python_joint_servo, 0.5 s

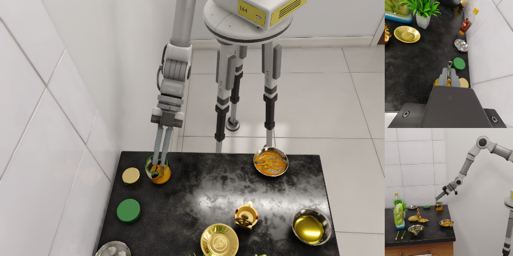R joints -25 56 -3 96 -17 -24 -11, 651 294 990, 67 39 -63, 68 -66 31, 7. Torso joints 438. Camera 805 699 1677, -34 -49 -80, -75 65 -8
arm.servo_j([-0.434, 0.978, -0.045, 1.672, -0.295, -0.413, -0.193])
arm.gripper.move(0.007)
torso.move(0.438)

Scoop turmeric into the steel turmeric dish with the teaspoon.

arm.servo_j([-0.368, 0.983, 0.080, 1.498, -0.355, 0.027, -0.266])
arm.gripper.move(0.000)
